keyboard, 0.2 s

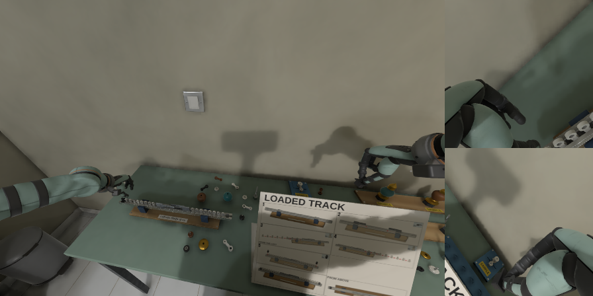R 338 273 242, 0 100 0, -4 0 100, 0, tips 13 35 104, 14 45 105, 6 37 54. L -401 513 394, 0 100 0, -3 0 -100, 13, tips 12 -21 104, 13 -58 105, 5 -36 62. Base. Head 10 31. Camera 627, -1 59 80, 100 1 0

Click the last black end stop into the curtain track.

B 1 41 0.0
